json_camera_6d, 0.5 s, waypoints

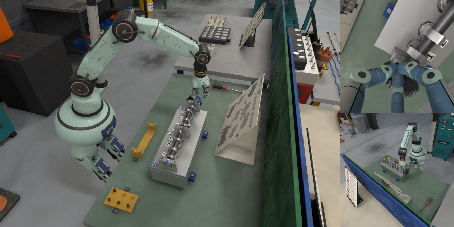R 147 -74 1207, 2 75 66, -96 -18 23, 0, tips 0 -7 146, 7 4 147, -6 5 147. Base. Camera 945, -2 -75 -66
{"arm": {"position": [0.147, -0.074, 1.207], "rotation": [-0.292, 0.635, -0.715, -0.956, -0.177, 0.234], "gripper": 0.000, "thumb": [0.000, -0.007, 0.146], "index": [0.007, 0.004, 0.147], "middle": [-0.006, 0.005, 0.147]}, "base": [0.000, 0.000, 0.000]}

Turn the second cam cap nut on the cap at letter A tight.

{"arm": {"position": [0.147, -0.070, 1.211], "rotation": [-0.909, 0.289, -0.300, -0.416, -0.592, 0.690], "gripper": 0.000, "thumb": [0.000, -0.004, 0.145], "index": [0.002, 0.002, 0.144], "middle": [-0.002, 0.001, 0.144]}, "base": [-0.001, 0.001, 0.000]}
